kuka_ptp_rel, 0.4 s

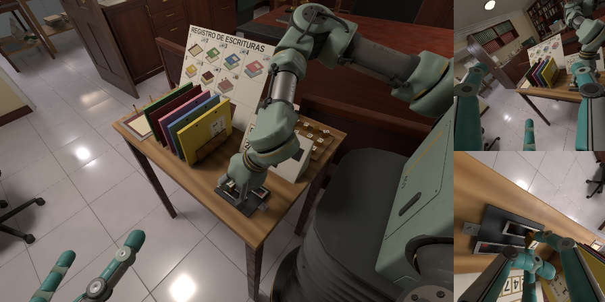R joints 107 -1 -105 113 -131 92 -83, 431 89 907, 41 5 -91, 91 -14 40, 27, tips 0 28 103, 16 8 148, -16 9 148. L joints 28 58 30 102 -89 99 -151, 434 389 1175, 54 -84 -7, -84 -54 -3, 142, tips 0 82 147, 71 -41 147, -71 -41 147. Torso joints 289. Camera 211 345 1411, 46 -51 -73, -80 -60 -8

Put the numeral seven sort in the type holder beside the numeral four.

R: PTP_REL {A1 -2.36, A2 1.58, A3 0.20, A4 0.73, A5 -1.59, A6 -1.14, A7 3.07}
R: GRIP(11.9)
